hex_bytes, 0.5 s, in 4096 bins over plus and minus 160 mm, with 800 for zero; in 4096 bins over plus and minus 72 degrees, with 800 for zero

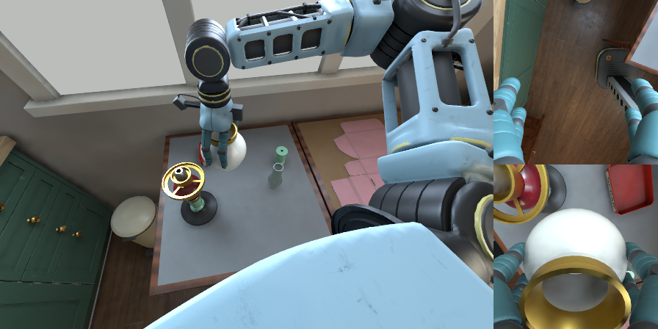R -60 363 307, 0 100 0, 19 0 98, 95, tips 19 -56 131, 19 56 131, -19 56 131, -19 -57 131. L -519 164 -71, 0 100 0, 88 0 47, 112, tips 19 66 131, 19 -66 131, -19 -66 131, -19 66 131. Base. Head -28 56. Camera 625, 0 83 56, 100 0 0

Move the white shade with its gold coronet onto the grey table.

6F0905DEF80480980E47C800800800800800800800800800800800800800800800800800800000800800800800800800800800800800800800800800800800800
